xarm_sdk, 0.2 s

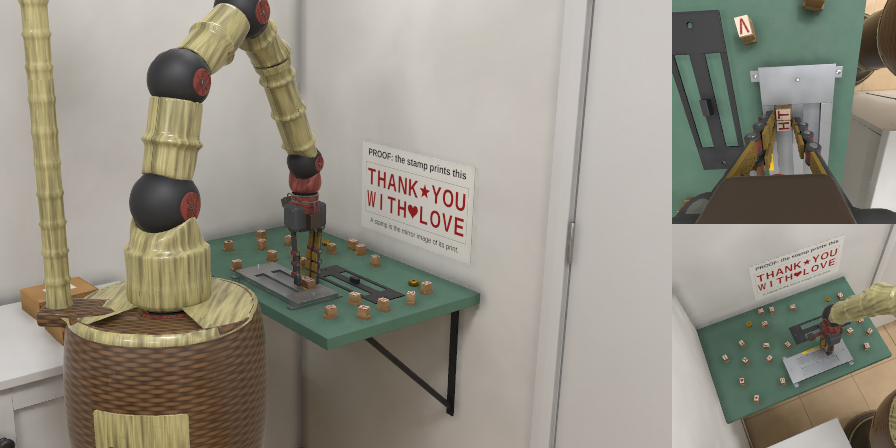R 465 -212 40, 0 0 -100, -65 76 0, 28. Camera -1448 -416 723, 96 7 -28, 7 -100 1
arm.set_servo_cartesian([465.4, -212.0, 40.3, 179.7, 0.0, -139.3])
arm.set_gripper_position(183)

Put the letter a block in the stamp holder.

arm.set_servo_cartesian([465.6, -212.0, 41.0, 179.7, 0.0, -139.4])
arm.set_gripper_position(225)
